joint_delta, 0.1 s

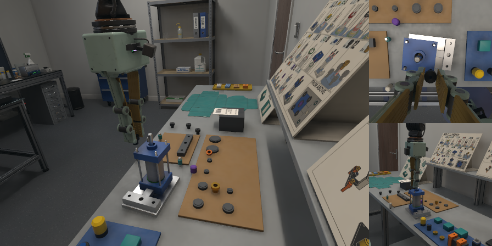R joints -13 22 124 1 34 -140, 604 134 1007, 0 1 -100, -47 -88 -1, 24. Torso joints 99. Camera 707 -368 1248, 6 91 -42, 99 -9 -5

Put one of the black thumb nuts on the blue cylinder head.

R497503501491497501491
